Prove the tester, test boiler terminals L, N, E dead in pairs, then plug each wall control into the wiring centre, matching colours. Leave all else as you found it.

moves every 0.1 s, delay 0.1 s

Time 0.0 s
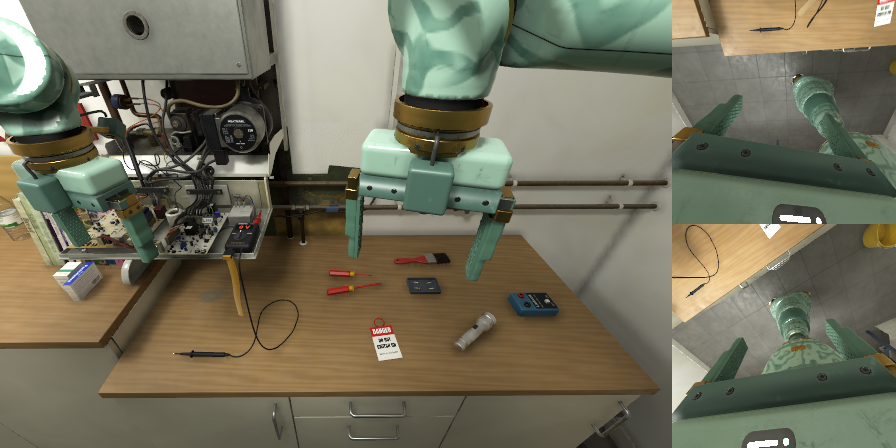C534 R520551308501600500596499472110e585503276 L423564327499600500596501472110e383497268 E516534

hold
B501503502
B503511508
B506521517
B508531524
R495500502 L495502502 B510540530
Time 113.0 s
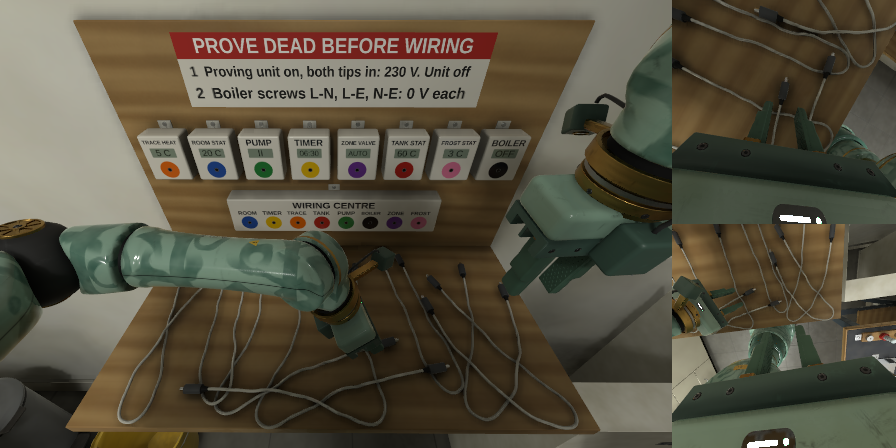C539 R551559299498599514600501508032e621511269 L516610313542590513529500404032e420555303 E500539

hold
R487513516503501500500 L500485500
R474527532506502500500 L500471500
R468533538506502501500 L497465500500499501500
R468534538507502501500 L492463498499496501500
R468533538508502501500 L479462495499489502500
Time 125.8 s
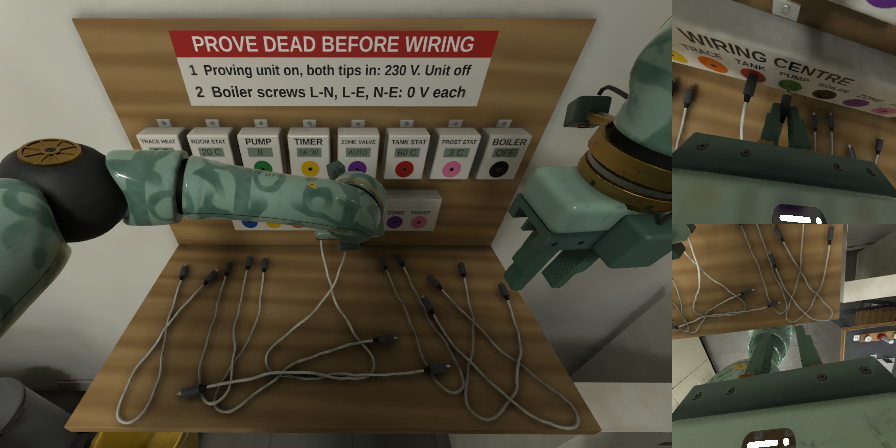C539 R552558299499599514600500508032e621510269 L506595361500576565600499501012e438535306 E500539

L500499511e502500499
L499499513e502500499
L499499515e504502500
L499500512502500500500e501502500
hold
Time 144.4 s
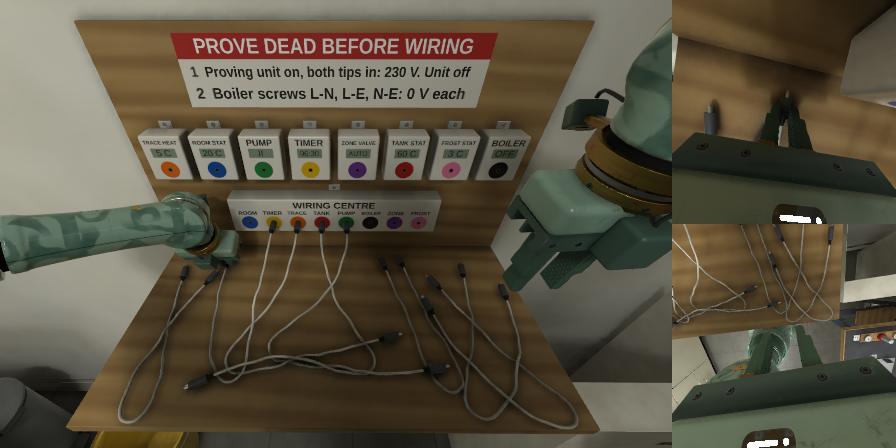C539 R552559300499599514600500508032e621511269 L439620365501590543600500498013e392548290 E500539

L503481485
L508471482
L516467481
L525464483
L531462486499500500500
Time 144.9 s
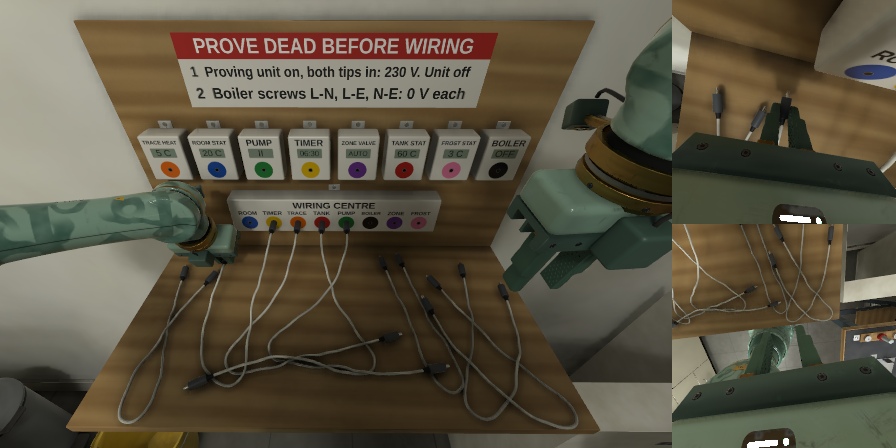C539 R552559300499599514600500508032e621511269 L442610358501590543600499498013e389543288 E500539

L534462487e516474511
L535461487499500500500
L536462488
L536463491499500500500
L538463493
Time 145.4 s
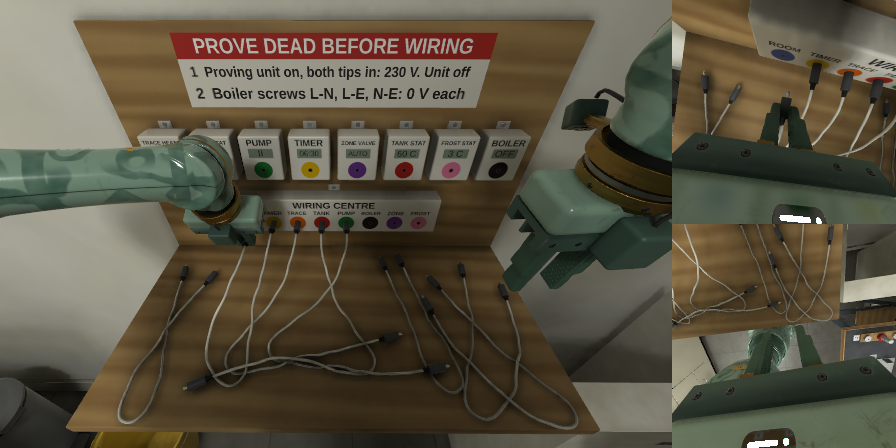C539 R552559300499599514600500508032e621511269 L460590351501590543600500498013e396530293 E500539

L539464495499500499500
L540465496
L538466499499500500500
L535469505
L529476512
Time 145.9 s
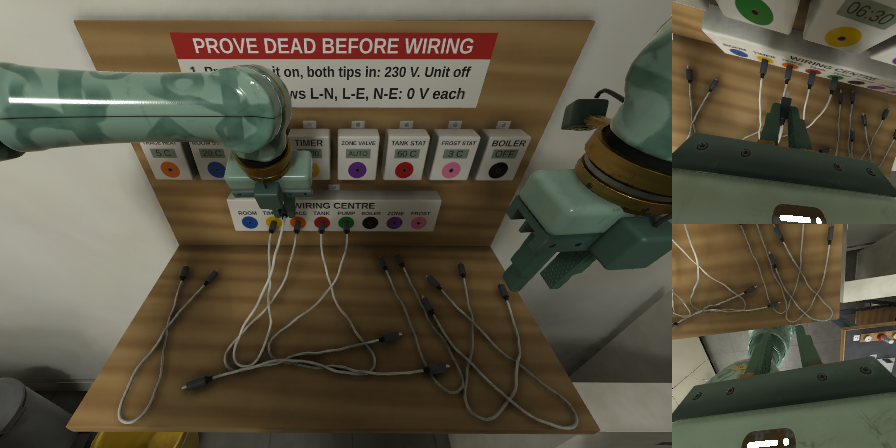C539 R552559300499599514600500508032e621511269 L480571349501591541600500499013e413516298 E500539

L516487521
L505495526
L500499518
hold
hold
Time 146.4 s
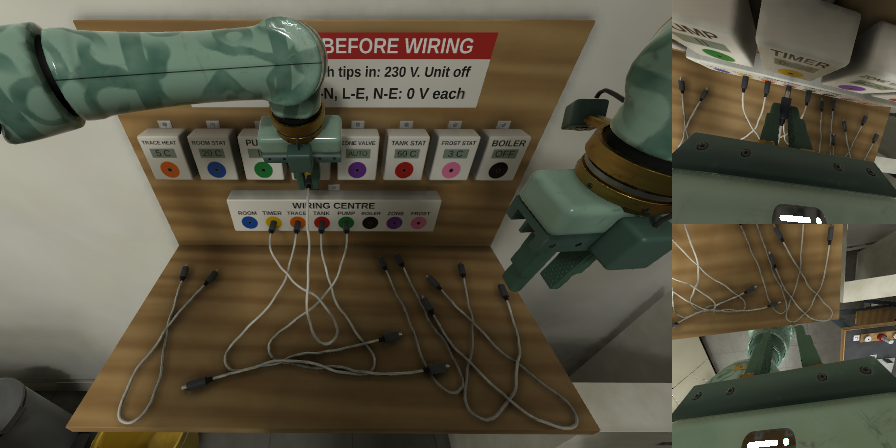C539 R552559300499599514600500508032e621511269 L489564358500591541600500499013e425515301 E500539

hold
hold
hold
hold
hold
